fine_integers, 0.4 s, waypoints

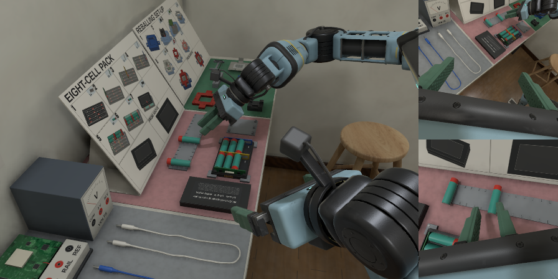R 676 -111 64, 67 23 -70, 38 -92 7, 27. L 460 350 272, 45 -67 -59, -79 -61 9, 110. Base. Camera 468 725 634, 18 -79 -58, -98 -21 -2
67567,-11140,6444,-27565,-5889,-11671,2699,45960,34961,27207,22279,-10257,10586,11000,0,0,0

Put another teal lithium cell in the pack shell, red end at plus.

71297,-11578,5891,-29158,-683,-11471,2699,45963,34965,27207,22274,-10256,10588,11000,-4,-6,0
